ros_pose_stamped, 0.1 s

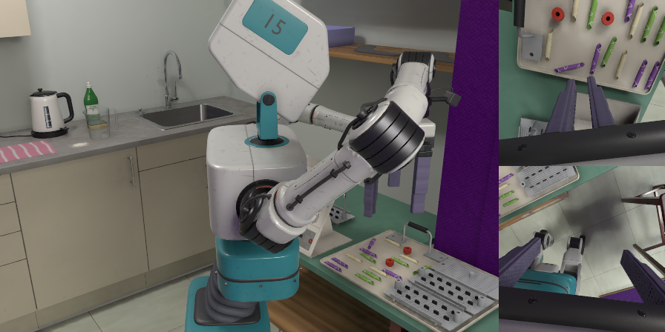R 343 -148 406, 0 0 -100, 0 -100 0, 128. L 423 336 138, 1 1 -100, -60 -80 -1, 19. Base. Camera -27 -1095 821, 5 94 -34, 100 -6 -2
right_pose: {position: {x: 0.3426, y: -0.1475, z: 0.4061}, orientation: {x: 1.000, y: 0.000, z: 0.000, w: 0.000}}
right_gripper: {position: 0.1280}
left_pose: {position: {x: 0.4233, y: 0.3363, z: 0.1382}, orientation: {x: -0.949, y: 0.315, z: -0.001, w: 0.006}}
left_gripper: {position: 0.0185}
base: {forward: 0.0000, left: 0.0000, turn_left: 0.000}

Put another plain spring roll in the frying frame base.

right_pose: {position: {x: 0.3424, y: -0.1473, z: 0.4061}, orientation: {x: 1.000, y: 0.000, z: 0.000, w: 0.000}}
left_pose: {position: {x: 0.3904, y: 0.2988, z: 0.1352}, orientation: {x: -0.925, y: 0.380, z: -0.002, w: 0.002}}
base: {forward: -0.0003, left: 0.0001, turn_left: 0.000}
